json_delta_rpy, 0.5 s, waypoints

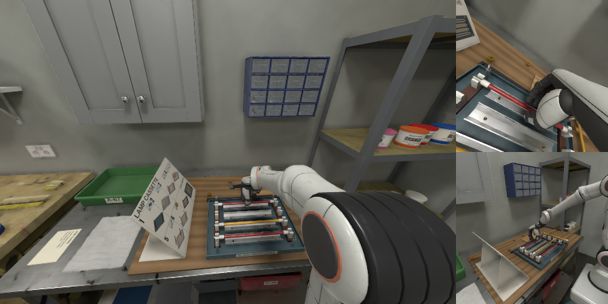R 618 3 73, 1 2 -100, 100 -4 1, 19, tips 21 45 177, 34 85 179, 9 86 178, -14 59 82, -31 58 74. Base. Head -5 28. Camera 32 149 680, 88 -7 -46, -8 -100 0

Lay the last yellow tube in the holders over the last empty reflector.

{"arm": {"position": {"x": -0.7, "y": -4.6, "z": 18.6}, "rotation": {"roll": 0.0, "pitch": 0.1, "yaw": -1.7}, "grip": 0.22, "thumb": {"thumb_x": 0.0, "thumb_y": -4.7, "thumb_z": 0.0}, "index": {"index_x": 0.0, "index_y": 6.7, "index_z": -0.9}, "middle": {"middle_x": 0.0, "middle_y": 6.6, "middle_z": -0.9}, "ring": {"ring_x": 0.3, "ring_y": -1.4, "ring_z": 8.6}, "little": {"little_x": 1.5, "little_y": -3.8, "little_z": 8.6}}}
